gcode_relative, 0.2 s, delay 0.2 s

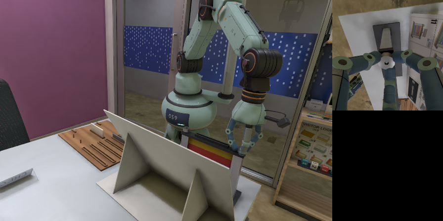R 418 400 197, 0 0 -100, 72 -69 0, 18, tips 0 -19 146, 15 7 146, -10 11 146. Base. Camera 994 461 491, -82 -47 -34, -52 85 7

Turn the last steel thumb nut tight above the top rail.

G91 G1 X0.0 Y0.0 Z0.0 A0.0 B0.0 C0.0 S31.1
M100 (thumb) 0.0 -5.2 0.2
M100 (index) 5.0 3.5 0.0
M100 (middle) -6.7 2.2 0.4
